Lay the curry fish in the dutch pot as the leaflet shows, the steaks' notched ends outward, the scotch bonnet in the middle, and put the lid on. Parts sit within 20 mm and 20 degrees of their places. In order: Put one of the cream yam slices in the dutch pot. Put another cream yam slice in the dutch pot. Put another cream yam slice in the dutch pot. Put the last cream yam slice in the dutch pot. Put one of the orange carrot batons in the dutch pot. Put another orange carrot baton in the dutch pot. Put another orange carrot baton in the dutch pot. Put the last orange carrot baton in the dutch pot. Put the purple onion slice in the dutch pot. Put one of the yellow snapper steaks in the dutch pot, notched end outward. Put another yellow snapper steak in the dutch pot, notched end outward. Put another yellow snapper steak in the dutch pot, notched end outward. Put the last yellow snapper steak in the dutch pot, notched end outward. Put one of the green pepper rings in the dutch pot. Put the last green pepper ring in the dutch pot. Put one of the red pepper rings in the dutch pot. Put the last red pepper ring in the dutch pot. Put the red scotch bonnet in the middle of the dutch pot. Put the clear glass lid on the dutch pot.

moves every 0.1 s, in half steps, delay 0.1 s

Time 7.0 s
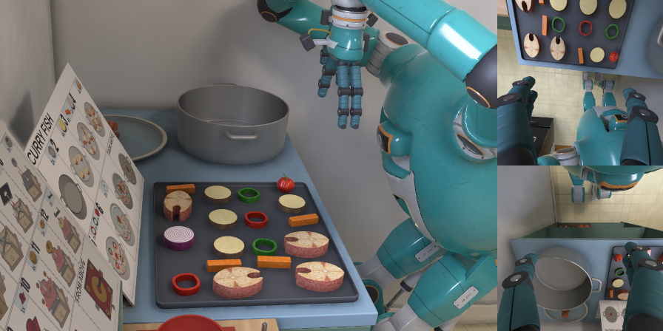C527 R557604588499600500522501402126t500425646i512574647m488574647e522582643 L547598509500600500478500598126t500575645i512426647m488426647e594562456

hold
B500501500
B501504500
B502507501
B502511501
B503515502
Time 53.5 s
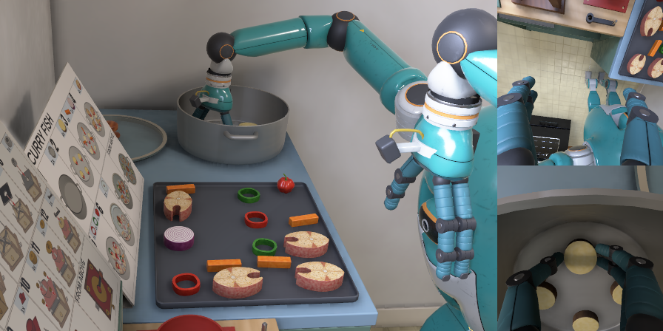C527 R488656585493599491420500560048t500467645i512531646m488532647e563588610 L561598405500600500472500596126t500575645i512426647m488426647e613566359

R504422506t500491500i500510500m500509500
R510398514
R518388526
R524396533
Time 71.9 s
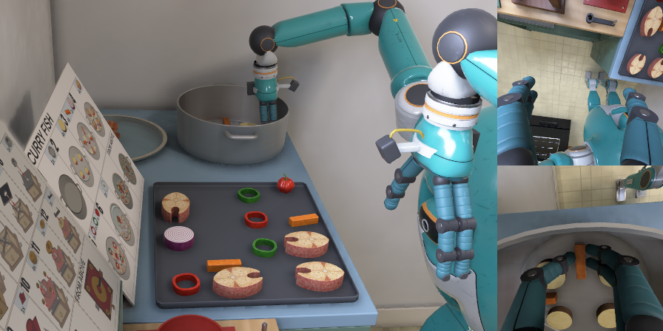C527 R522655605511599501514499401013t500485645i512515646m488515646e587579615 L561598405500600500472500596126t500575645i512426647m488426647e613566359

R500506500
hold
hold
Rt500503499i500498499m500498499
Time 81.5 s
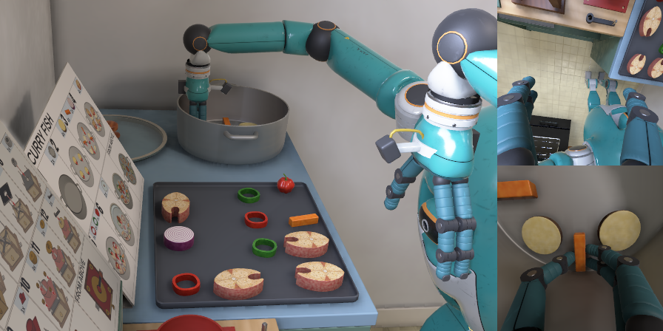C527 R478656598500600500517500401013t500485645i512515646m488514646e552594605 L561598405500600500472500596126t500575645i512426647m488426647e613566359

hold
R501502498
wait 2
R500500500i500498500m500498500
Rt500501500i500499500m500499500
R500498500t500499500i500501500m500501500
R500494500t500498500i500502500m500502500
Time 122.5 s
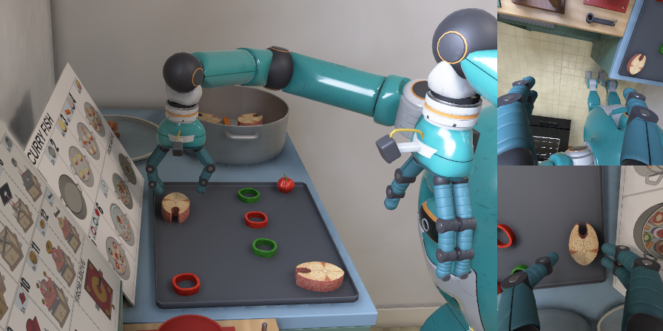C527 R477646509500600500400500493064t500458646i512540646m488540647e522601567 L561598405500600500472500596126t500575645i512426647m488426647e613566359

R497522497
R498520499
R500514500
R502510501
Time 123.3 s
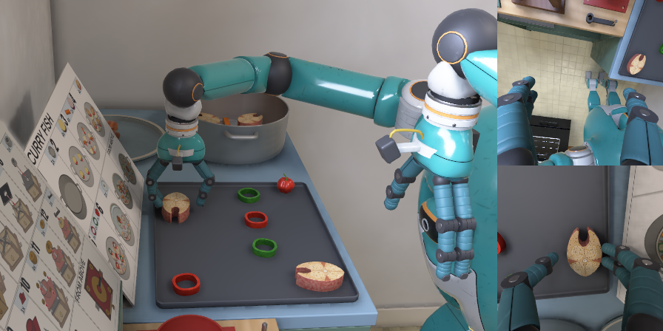C527 R478652508500600500400500493065t500458646i512540646m488540647e522604568 L561598405500600500472500596126t500575645i512426647m488426647e613566359

R506516500
R503514499
R500510500
R500504500
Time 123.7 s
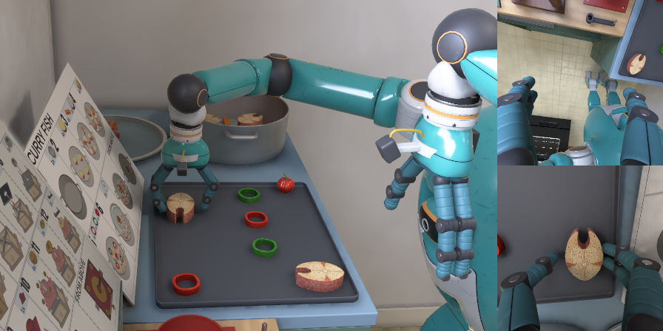C527 R480656509500600500400500493065t500458646i512540646m488541647e522606569 L561598405500600500472500596126t500575645i512426647m488426647e613566359

hold
hold
Rt500504500i500496500m500496500
Rt500512500i500489500m500488500
Rt500504500i500497500m500497500
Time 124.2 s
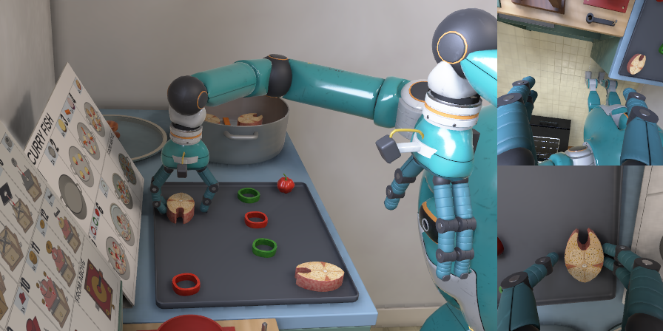C527 R480656509500600500400500493064t500459646i512539646m488540647e522606569 L561598405500600500472500596126t500575645i512426647m488426647e613566359

Rt500506499i500495500m500495500
Rt500505498i500496499m500496499
Rt500506499i500495499m500495499
Rm500495499
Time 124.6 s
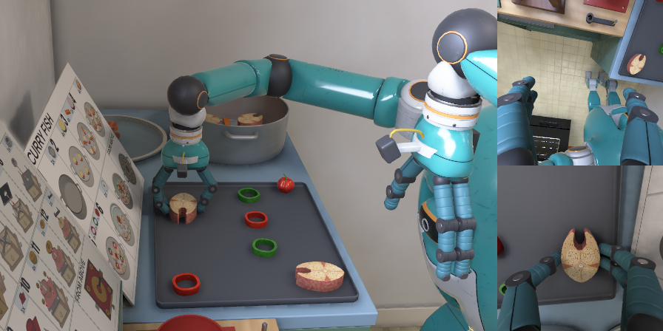C527 R480656509500600500400500493051t500466645i512534646m488534647e522606569 L561598405500600500472500596126t500575645i512426647m488426647e613566359

hold
Ri500496500
hold
hold
R501476503
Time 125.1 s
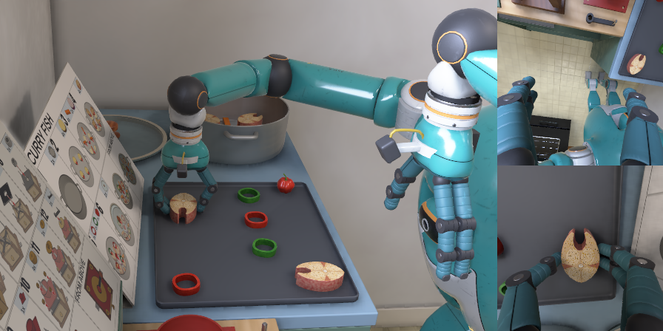C527 R480656509500600500400500493050t500466645i512533646m488533646e522606569 L561598405500600500472500596126t500575645i512426647m488426647e613566359

R505450508
R516432536500494500500
R531426570500486500500
R542430593500478500500e547456580
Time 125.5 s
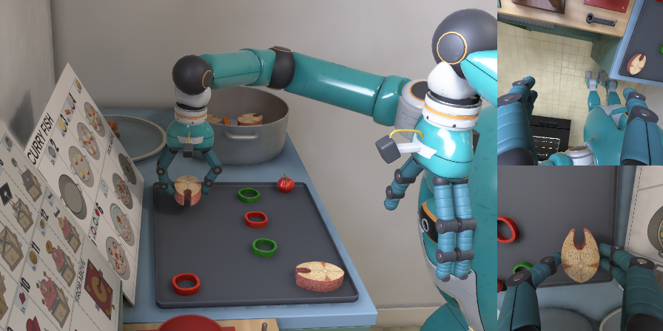C527 R482645514500600500401500489050t500466645i512533646m488533646e524602572 L561598405500600500472500596126t500575645i512426647m488426647e613566359

R547444601501474498500
R548454606501472498500
R549460606501470498500
R549460608499466497500
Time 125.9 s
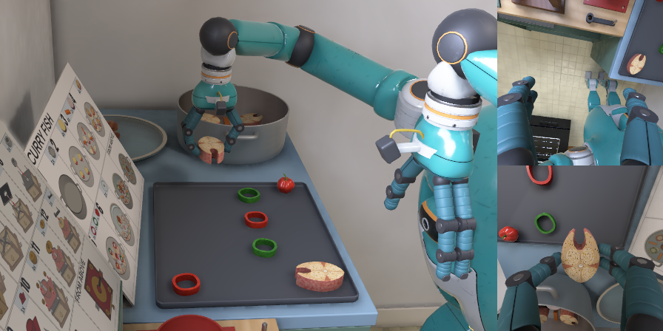C527 R492633536499600500405499470050t500466645i512533646m488533646e536594591 L561598405500600500472500596126t500575645i512426647m488426647e614565359

R550462611499466497500
R551464609501466498500
R549464606501466498500
R551464609501466498500
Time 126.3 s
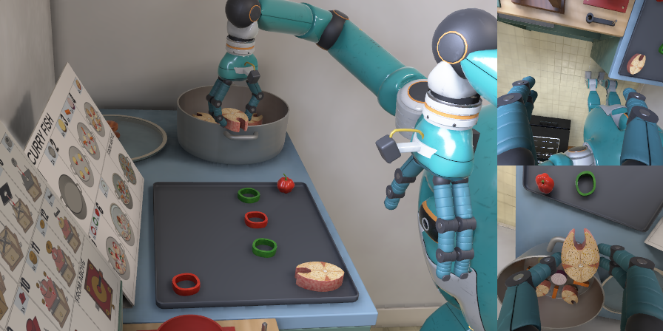C527 R503625560499600500416499446050t500466645i512533646m488533646e555587606 L561598405500600500472500596126t500575645i512426647m488426647e614565359

R549470606501468498500
R545500596501470498500e590480523
R536536580501474498500e576484514
R524578554501476498500e557490509
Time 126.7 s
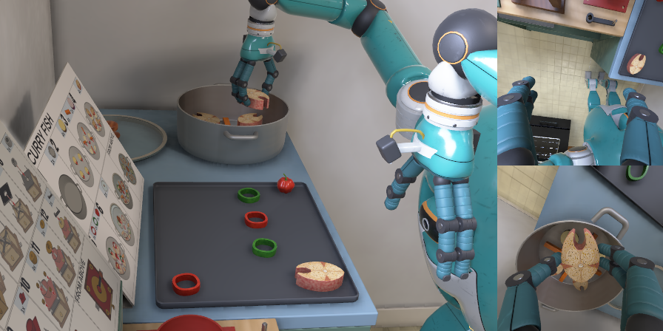C527 R513623582499600500430499428050t500466645i512533646m488533646e577580613 L561598405500600500472500596126t500575645i512426647m488426647e613566359

R515604534501478498500
R508600514500486500500
R504580506500494500500
R501558503
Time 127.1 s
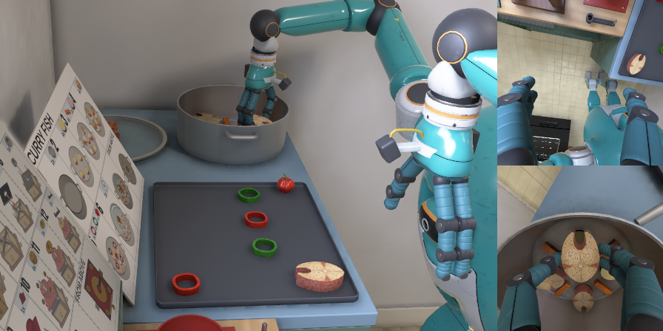C527 R516643588500600500440500420050t500466645i512533646m488533646e585578614 L561598405500600500472500596126t500575645i512426647m488426647e613566359

R500542500
R501526498
R500514500
R500506500
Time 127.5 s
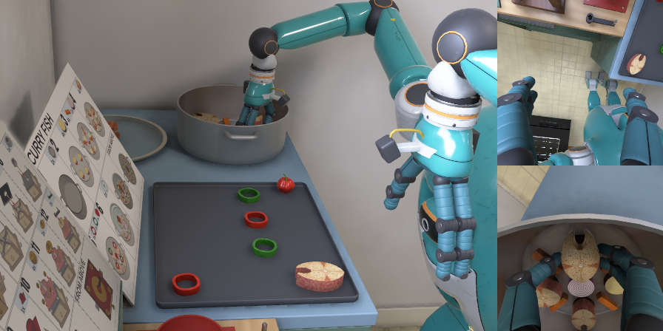C527 R516652588500600500440500420050t500466645i512533646m488533646e584578614 L561598405500600500472500596126t500575645i512426647m488426647e613566359

hold
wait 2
Rt500503500i500498500m500498500
R500496500t500501500i500499500m500499500
Rt500498500i500502500m500502500
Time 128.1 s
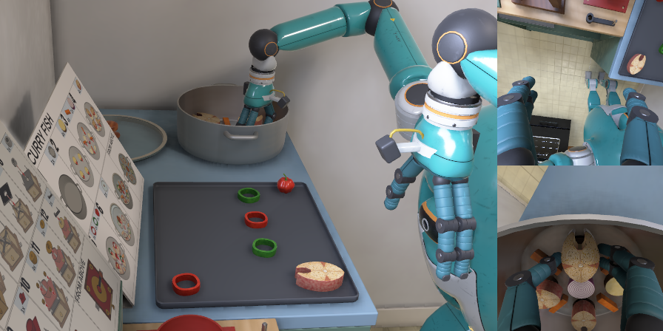C527 R516652588500600500440500420050t500466645i512533647m488534646e584578614 L561598405500600500472500596126t500575645i512426647m488426647e613566359

R500492500t500497500i500503500m500503500
R500476500t500496500i500504500m500504500
R498454499500498500500t500493500i500508500m500507500
R500422494500496500500
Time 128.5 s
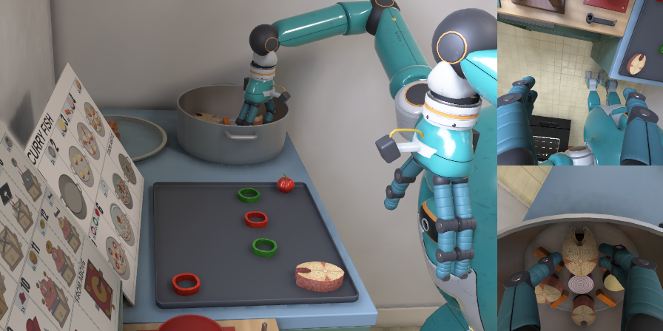C527 R516648588500600500441500420057t500462646i512536647m488537647e585578614 L561598405500600500472500596126t500575645i512426647m488426647e613566359

R502396484500492500500
R507392464500490500500e489508502
R511402442501486498500
R517432416501484498500
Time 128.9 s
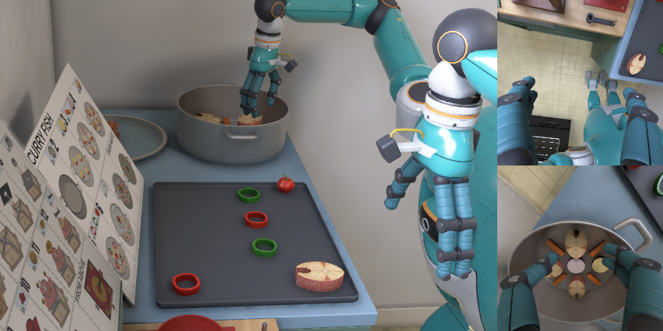C527 R517627583499600500446500416067t500457645i512542647m488542646e585578614 L561598405500600500472500596126t500575645i512426647m488426647e613565359

R523464395500484500500
R525492383500482500500
R525508383498480499500
R526516381499480497500
